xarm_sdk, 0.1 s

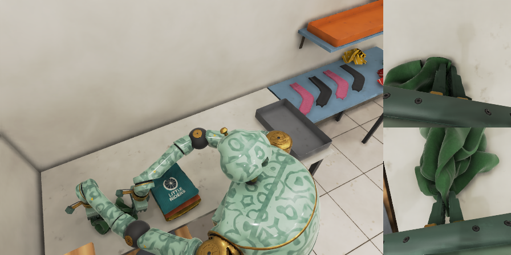R 539 200 845, 23 35 -91, 84 -54 0, 9. L 695 314 817, 9 22 -97, 84 -54 -5, 7. Base. Camera 18 398 1914, 40 -53 -75, -84 -54 -6
right.set_servo_cartesian([538.8, 200.5, 845.4, 179.8, -24.8, 57.5])
right.set_gripper_position(67)
left.set_servo_cartesian([695.1, 314.3, 817.1, -177.3, -13.4, 56.9])
left.set_gripper_position(53)
base.move(0.0, 0.0, 0.0)

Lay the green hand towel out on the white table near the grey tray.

right.set_servo_cartesian([539.8, 195.4, 858.2, 179.1, -25.2, 57.8])
right.set_gripper_position(55)
left.set_servo_cartesian([695.6, 310.7, 825.5, -178.4, -14.2, 57.7])
left.set_gripper_position(49)
base.move(0.1, 0.1, 0.0)
